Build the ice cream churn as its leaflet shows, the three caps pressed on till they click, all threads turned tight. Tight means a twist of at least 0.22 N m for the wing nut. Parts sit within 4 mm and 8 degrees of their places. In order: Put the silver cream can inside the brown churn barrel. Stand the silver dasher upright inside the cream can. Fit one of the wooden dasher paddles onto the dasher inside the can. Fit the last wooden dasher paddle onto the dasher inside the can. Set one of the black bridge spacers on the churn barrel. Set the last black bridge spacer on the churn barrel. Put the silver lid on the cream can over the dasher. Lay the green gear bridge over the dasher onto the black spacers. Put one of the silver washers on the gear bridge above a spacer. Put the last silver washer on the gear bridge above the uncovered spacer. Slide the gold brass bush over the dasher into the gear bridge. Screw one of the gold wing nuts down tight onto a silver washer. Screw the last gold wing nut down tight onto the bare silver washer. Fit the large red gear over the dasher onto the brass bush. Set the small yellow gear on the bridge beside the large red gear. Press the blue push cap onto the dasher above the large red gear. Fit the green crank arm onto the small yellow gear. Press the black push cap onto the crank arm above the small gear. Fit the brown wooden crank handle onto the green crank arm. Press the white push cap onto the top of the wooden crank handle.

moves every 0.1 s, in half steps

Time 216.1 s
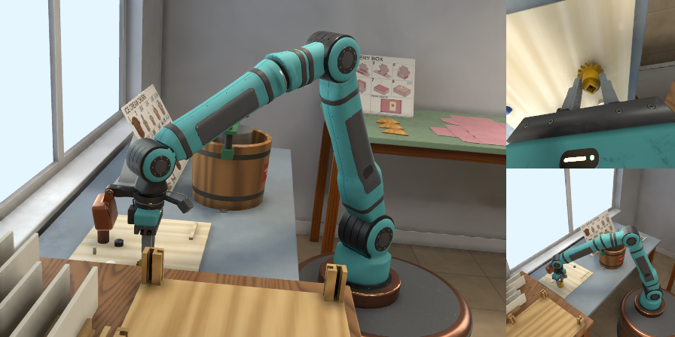C518 R452653539500600500502500400029

R502498501500500500490
R503494500500500500490
R502480501500500500490
R502462504500502500500
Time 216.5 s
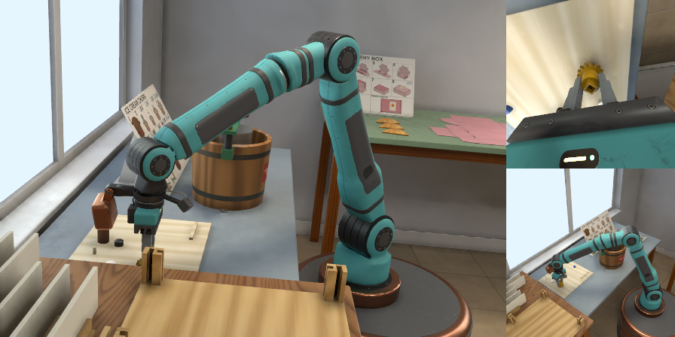C518 R452652539500600500501500400029

R507432518500504500500
R511406536500508500500
R516390562500510500500
R523388584500514500500
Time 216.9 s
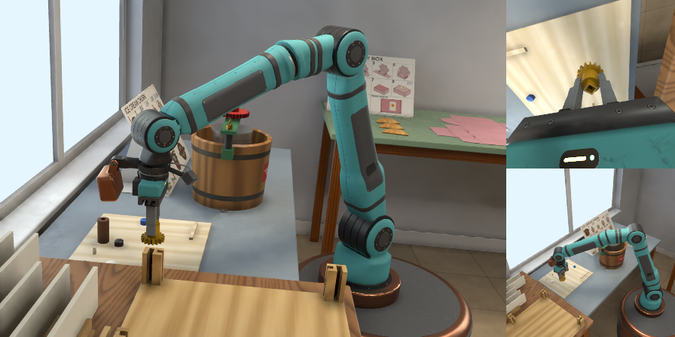C518 R454636547500600500496500400029

R529394601500516500500
R532400611500518500500
R532406618500518500500
R532412621500520500500
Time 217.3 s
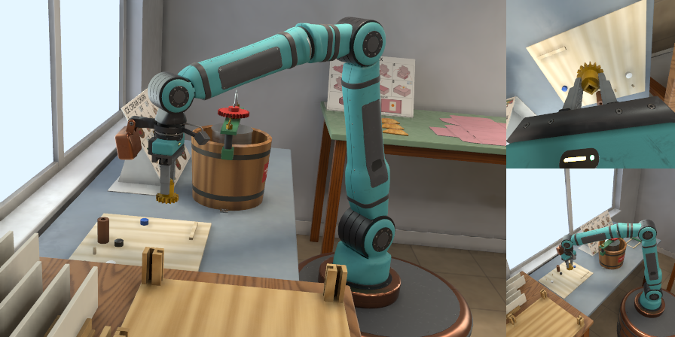C518 R459619566500600499485499401029

R534418625503522500500
R536422626503522500500
R536424629503522500500
R535426631500524500500
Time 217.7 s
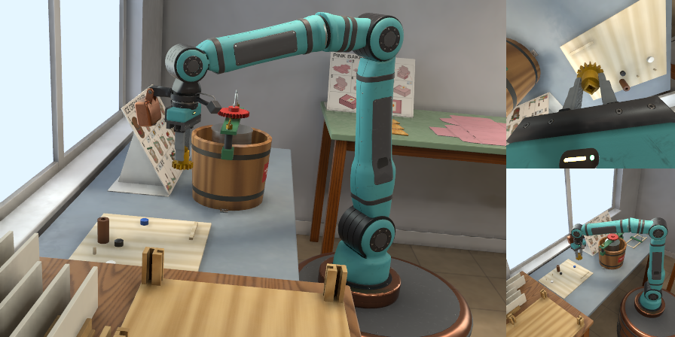C518 R465605589500600500472500404029

R535428631500524500500
R537432632500524500500
R536434633503524500500
R537436635503526500500
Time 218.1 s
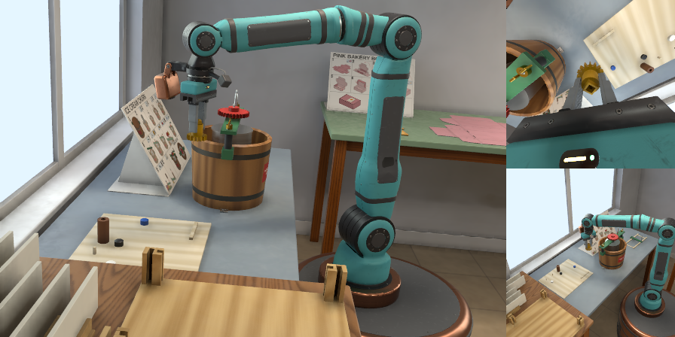C518 R471593612500600499458500409029

R536438636503526500500
R538440637502524501500
R538440637502522501500
R538442637500522500500
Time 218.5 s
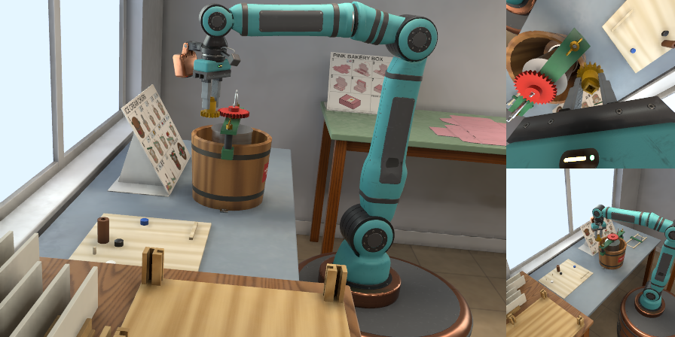C518 R478583636500600499444499417029

R537446639501522498500
R537448639503522500500
R538450640503520500500
R538452640503518500500
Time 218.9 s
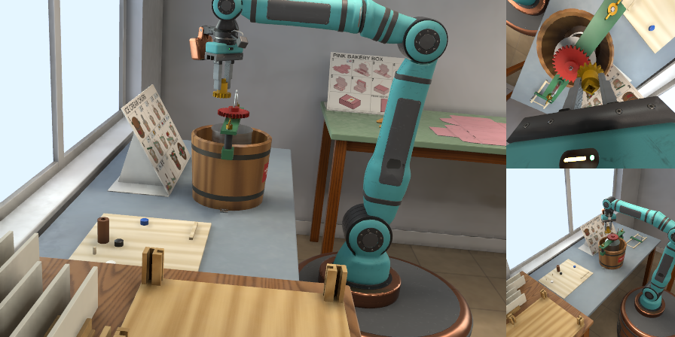C518 R484574661500600499434499425029

R537458639503516500500
R534466632503514500500
R530478617503512500500
R526490596500510500500
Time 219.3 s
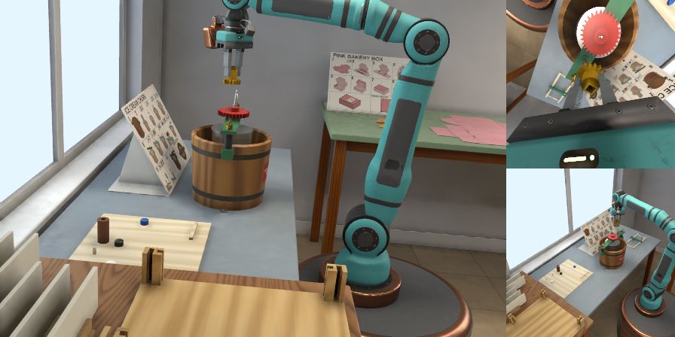C518 R490568684500600500428500431029

R517506565
R510516537
R505516514503500500500
R502508504
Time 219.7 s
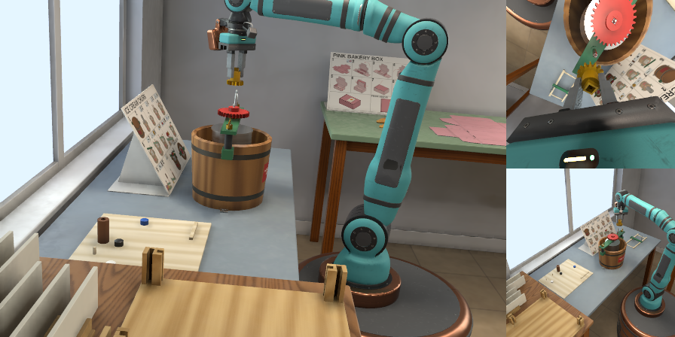C518 R492571690500600500427500432029

hold
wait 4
R502498497
hold
hold
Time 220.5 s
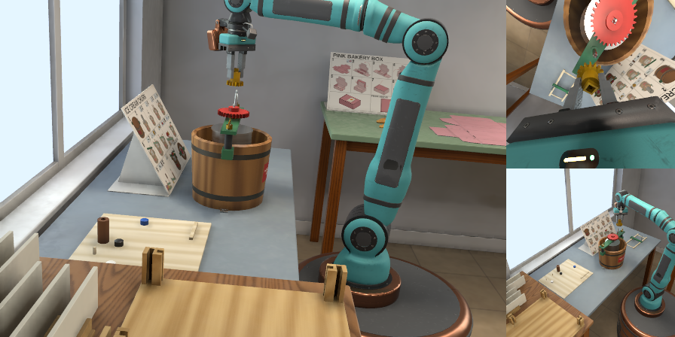C518 R492571690500600500427500432029

hold
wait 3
R506494482
R509492464
R512496454
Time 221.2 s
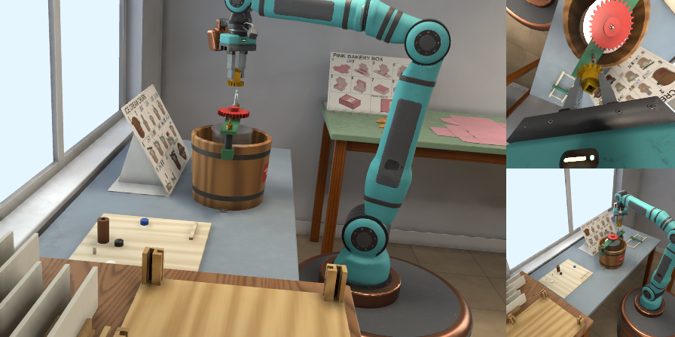C518 R492571686500600501427500432029

R511504458
R507514473497500500500
R504520488
R502522497
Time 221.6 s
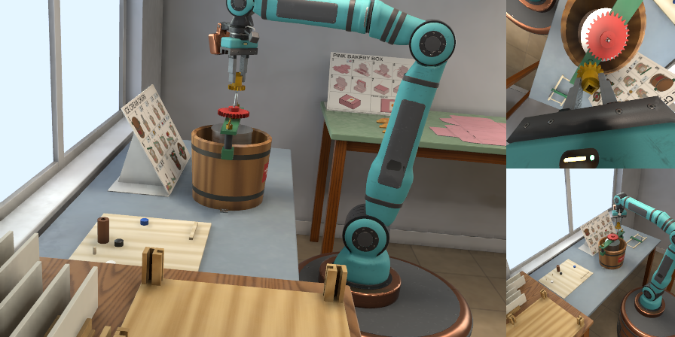C518 R493574682500600499427500432029

R503522500
R503518500
R503512500
R503506500
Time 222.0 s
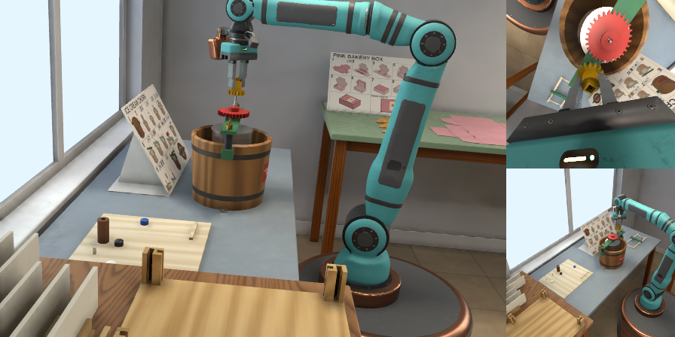C518 R493577682500600499427499432029

hold
hold
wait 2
R501512498
R501528498
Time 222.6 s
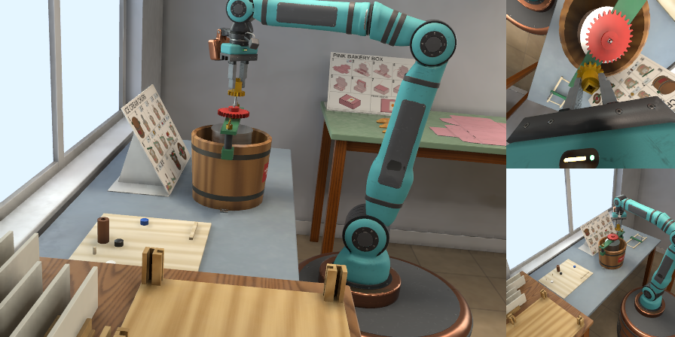C518 R493578682500600499427499432029

R502542501
R502544501
R503536500
R501526498
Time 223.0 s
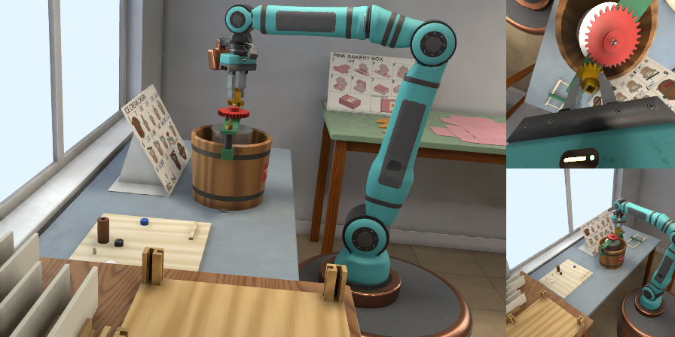C518 R493586682500600499427499432029

R501518498
R503516500
R503510500
hold
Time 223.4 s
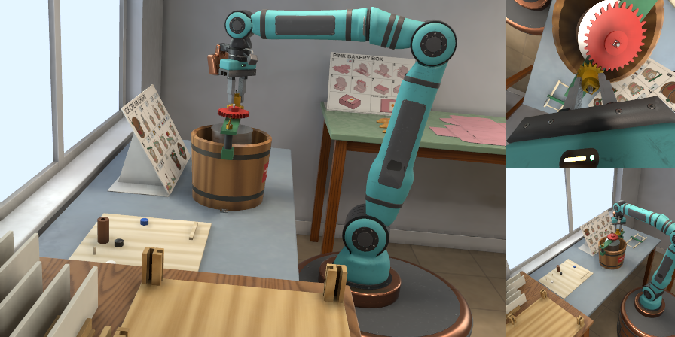C518 R493589682500600499427499432029

hold
R501498498500500500511
hold
hold
